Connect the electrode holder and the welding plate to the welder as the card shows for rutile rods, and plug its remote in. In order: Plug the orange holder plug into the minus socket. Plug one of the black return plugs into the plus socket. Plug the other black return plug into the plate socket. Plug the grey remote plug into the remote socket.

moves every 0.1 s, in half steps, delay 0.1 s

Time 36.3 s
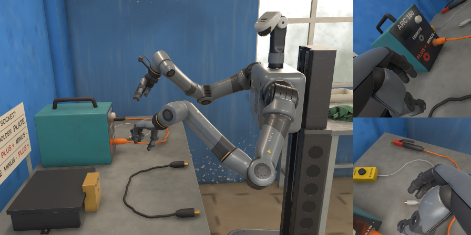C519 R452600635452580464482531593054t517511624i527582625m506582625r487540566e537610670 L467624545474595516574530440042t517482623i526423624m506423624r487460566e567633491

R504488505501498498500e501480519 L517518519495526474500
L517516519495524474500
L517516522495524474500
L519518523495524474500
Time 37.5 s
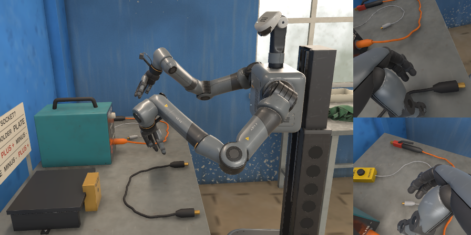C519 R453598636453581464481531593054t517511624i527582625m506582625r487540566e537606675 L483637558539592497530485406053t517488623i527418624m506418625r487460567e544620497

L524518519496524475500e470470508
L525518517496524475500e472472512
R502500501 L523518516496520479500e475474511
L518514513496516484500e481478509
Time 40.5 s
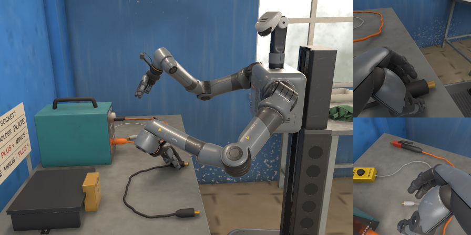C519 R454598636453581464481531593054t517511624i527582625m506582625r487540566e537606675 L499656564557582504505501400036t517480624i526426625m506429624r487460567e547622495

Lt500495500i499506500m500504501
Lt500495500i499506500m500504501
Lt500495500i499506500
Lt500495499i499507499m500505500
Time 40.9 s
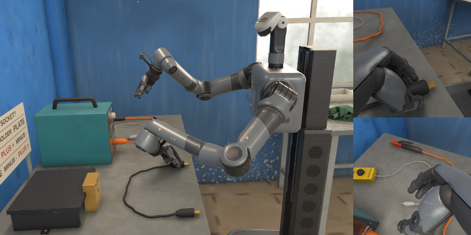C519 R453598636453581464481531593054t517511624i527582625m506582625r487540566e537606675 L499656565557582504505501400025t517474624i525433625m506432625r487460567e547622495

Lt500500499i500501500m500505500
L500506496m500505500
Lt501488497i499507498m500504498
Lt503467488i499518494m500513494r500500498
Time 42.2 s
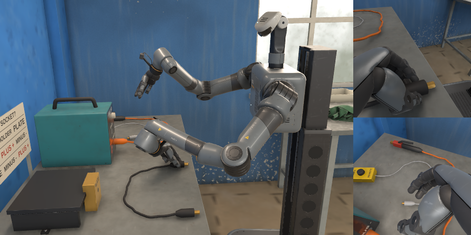C519 R453598636453581464481531593054t517511624i527582625m506582625r487540566e537606675 L499656564557582503505500400019t516471623i525436625m506435624r487460560e547622495

L499486497498496499500
L496474500498490499500t509453473i498529487m500524488
L496466502497484498500t508458478i498525489m500521490r500499498
L494466503496476495500t508463483i498522491m500518492
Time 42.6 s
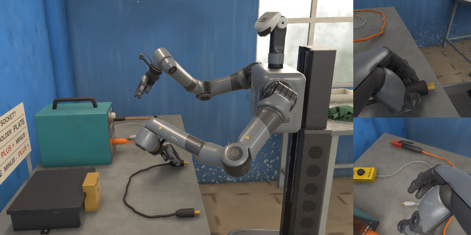C519 R453598636453581464481531593054t517511624i527582625m506582625r487540566e537606675 L498652564558582505510499401019t515471623i525436625m506435624r487459557e548621493

L489470503494470494500t509458479i498524490m500521490r500498499
L484478504494466494500t509454474i498527488m500523488r500499500
L484484504494464494500t510450470i498530486m500525487
L484486504494464494500
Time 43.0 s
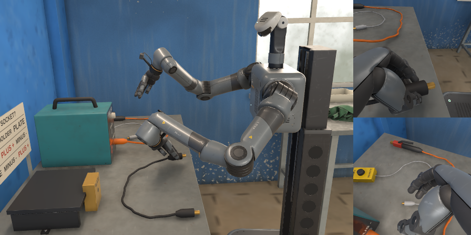C519 R453598636453581464481531593054t517511624i527582625m506582625r487540566e537606675 L496647565559579516533494406019t516471623i525436625m506435624r486457556e551620489

L483486506496462495500
L480488507496462495500
L479488508497464494500
L479488508497464494500
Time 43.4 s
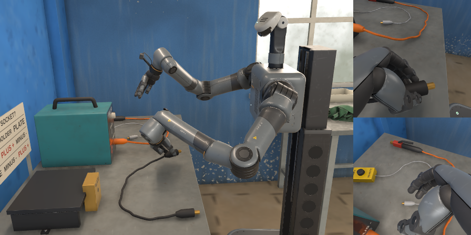C519 R453598636453581464481531593054t517511624i527582625m506582625r487540566e537606675 L492644567556577529558489419019t515471623i525436625m506435624r486457556e554620487

L479490508497464494500
L478490510496464495500
L478490510496462495500
L476492509497462494500
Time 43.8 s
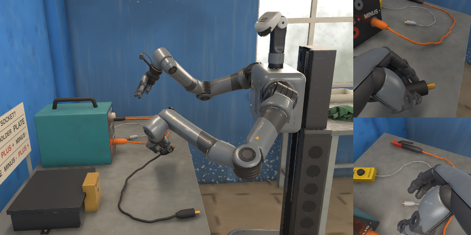C519 R453598636453581464481531593054t517511624i527582625m506582625r487540566e537606675 L486641570550576542577484438019t515471623i525436625m506435624r486457556e555619485

L476492509497464494500
L475492511496464495500
L475492511496462495500
L478492510498462496500
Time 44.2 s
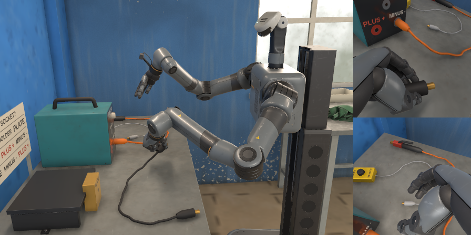C519 R453598636453581464481531593054t517511624i527582625m506582625r487540566e537606675 L481640572541575552589479459019t515471623i525436625m506435624r486457556e556619485

L478492510498464496500
L478492510497462494500
L477494512497462494500
L477494512498462496500
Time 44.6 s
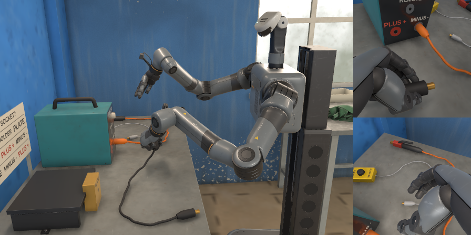C519 R453598636453581464481531593054t517511624i527582625m506582625r487540566e537606675 L476638575529574561596475486019t515471623i525436625m506435624r486457556e555620486

L477494512498464496500
L478494510498464496500t512450470
L480496511498462496500
L480496511498462496500
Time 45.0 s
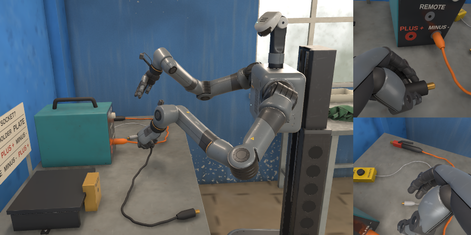C519 R453598636453581464481531593054t517511624i527582625m506582625r487540566e537606675 L469637578511575566594471517019t516471623i525436625m506435624r486457556e552623491

L480498511498462496500e479504525
L480498511498462496500
L481500509498462496500
L482500510499462497500
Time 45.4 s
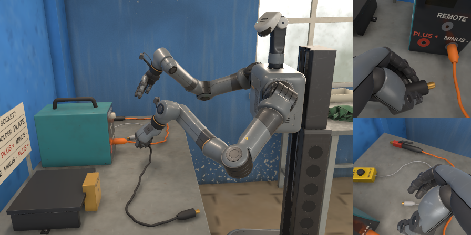C519 R453598636453581464481531593054t517511624i527582625m506582625r487540566e537606675 L465636580497575566586469540019t517471623i525436625m506435624r486457556e548623495

L482502510499462497500
L482504510499464497500
L482502510499464497500
L484504512499462497500
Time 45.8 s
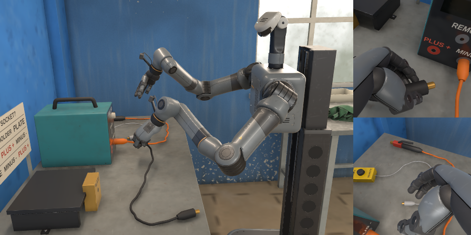C519 R453598636453581464481531593054t517511624i527582625m506582625r487540566e537606675 L460637582480575563571467562019t517471623i525436625m506435624r486457556e544625504

L485504510499462497500
L485506510499462497500e480496542
L485506510499462497500e480496542
L488508509498464499500e484498544
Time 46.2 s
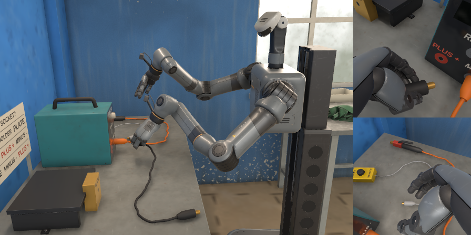C519 R453598636453581464481531593054t517511624i527582625m506582625r487540566e537606675 L455638584465576555549465580019t517471623i525436625m506435624r486457556e540626513

L488510509500464500500e485500545
L486508508499462502500
L485512505499462502500
L481514505501464503500
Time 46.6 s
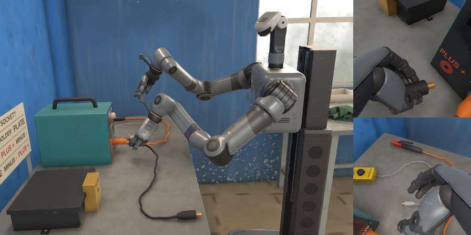C519 R453598636453581464481531593054t517511624i527582625m506582625r487540566e537606675 L451640586450576541522465591019t517471623i525436625m506435624r486457556e536625526

L477518503502464501500
L476518502499470502500
L474518501497478501500
L477512500498486499500
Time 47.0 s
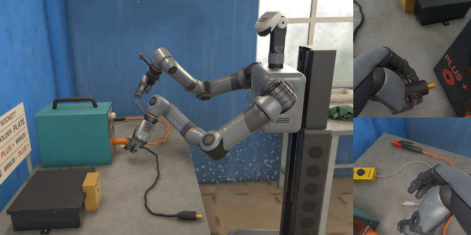C519 R453598636453581464481531593054t517511624i527582625m506582625r487540566e537606675 L445644586440575528500465594019t517471623i525436625m506435624r486457556e533623535

L482508499
L491504499500498500500
hold
hold
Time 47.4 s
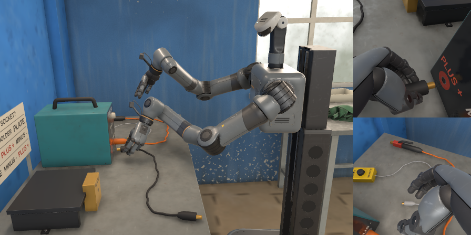C519 R453598636453581464481531593054t517511624i527582625m506582625r487540566e537606675 L442646586439576525495466594019t517471623i525436625m506435624r486457556e532622538

L492498498500498500500
L483496497500496500500
L479496497
L479498497500498500500
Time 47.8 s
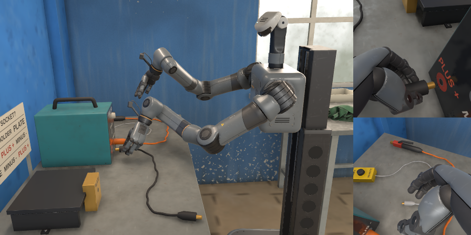C519 R453598636453581464481531593054t517511624i527582625m506582625r487540566e537606675 L440646586439576524494466594019t517471623i525436625m506435624r486457556e532621539

L478496499
L479498500
L482500499
L485500498
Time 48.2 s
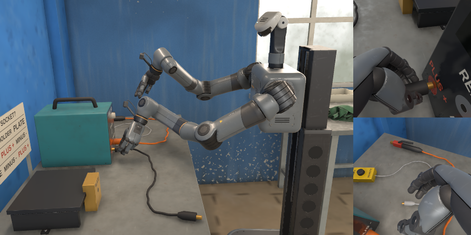C519 R453598636453581464481531593054t517511624i527582625m506582625r487540566e537606675 L435645585439576523493466594019t517471623i525436625m506435624r486457556e530618541

L487502499
Le495492497
hold
hold
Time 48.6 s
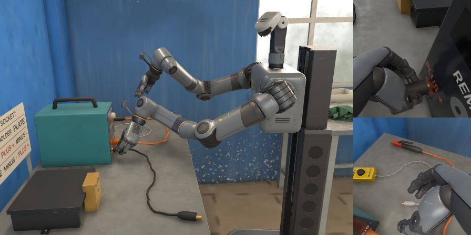C519 R453598636453581464481531593054t517511624i527582625m506582625r487540566e537606675 L434645585439576523493466594019t517471623i525436625m506435624r486457556e529616542

hold
L490500501498494499500
L484500504499490497500
L479500504500490496500
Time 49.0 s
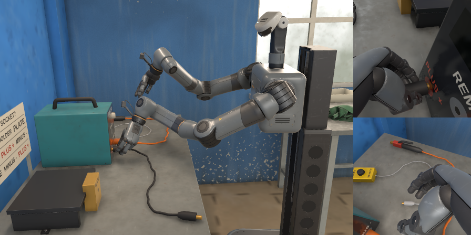C519 R454598636453581464481531593054t517511624i527582625m506582625r487540566e537606675 L433645585439576521490466594019t516471623i525436625m506435624r486457556e528614544

L475500504501492498500t509450470i498529487
L469502505501492498500
L466502506501492498500
hold
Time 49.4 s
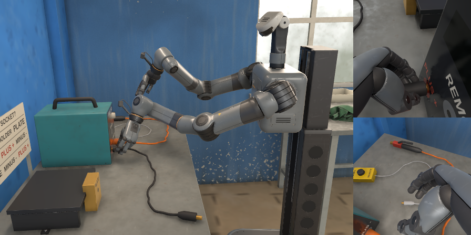C519 R454597635453580464481531593054t517511624i527582625m506582625r487540566e537606675 L431645585440578517482466592018t511469622i525436625m506432624r486457556e527609551

L479502508
R492506502
hold
hold
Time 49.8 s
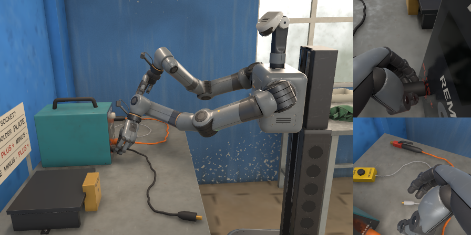C519 R454597635453580464481531593054t517511624i527582625m506582625r487540566e537606675 L431645585440579516480466592018t510469622i525436625m506432624r486457556e527609551

L485502505501502503500
L494502503
L499500502500502500500
R496502500 L504498498500500500500
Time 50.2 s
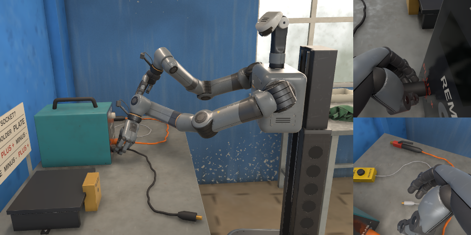C519 R454598636453581464481531593054t517511624i527582625m506582625r487540566e537606675 L431645585440578516480466592018t511469622i525436625m506432624r486457556e527610550

L504498500500500500500
hold
L503498499
R501500498
Lt509461482i498522491m500521491
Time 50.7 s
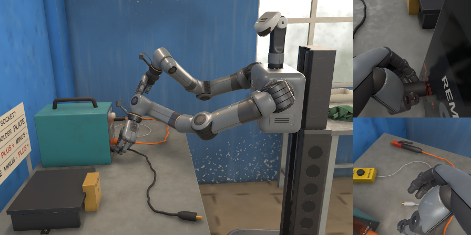C519 R453598636453581464481531593054t517511624i527582625m506582625r487540566e537606675 L432645585440578516480466592019t511469622i525436625m506432625r486457556e527611549

Lt503485496i499508498m500508498
L500500500t500501500i500499500m500499500
Li500498500
Lt500501500i500498500m500498500
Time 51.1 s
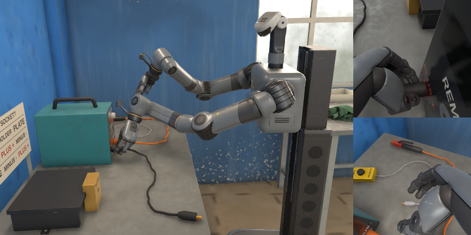C519 R453598635453581464481531593054t517511624i527582625m506582625r487540566e537606675 L432645585440578516480466592022t511472623i525435625m506431625r486457556e527611549

R501500503 L499500502t500501500i500498500m500498500
Lt501506500i501494500m500495500r500501502
Lt504512500i501490500m500489500r500501505
Lt505515500i501486499m500486499r500501506
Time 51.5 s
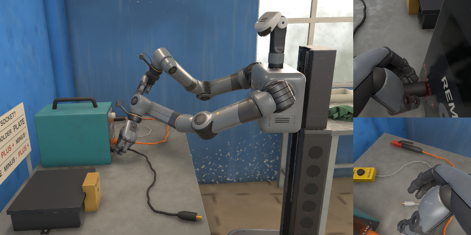C519 R453598636453581464481531593054t517511624i527582625m506582625r487540566e537606675 L432645585440579516480466592027t511474623i525432625m506428625r486457556e527611549

Li501489500r500501505
Lt502506501m500496500r500501505
Lt501502501m500501500r500501504
Lr500501504
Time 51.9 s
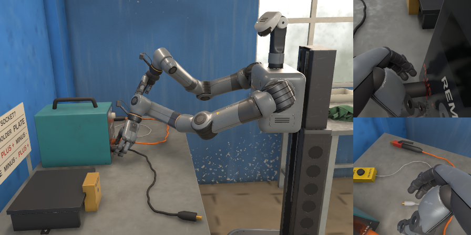C519 R453598636453581464481531593054t517511624i527582625m506582625r487540566e537606675 L432645585440579516480466592055t516488623i527419625m506415624r487459563e527611549

Lt501500500m500502500
L500502500
hold
L503498499502502501500
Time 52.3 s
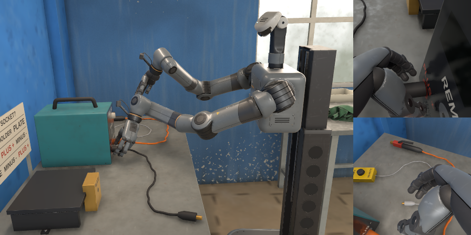C519 R453598636453581464481531593054t517511624i527582625m506582625r487540566e537606675 L431645585440579516480466592054t517489624i527418625m506418625r487460567e527611550

L504492498503504502500
L508482493505510503500
L514466487506518501500
L525452477504524500500
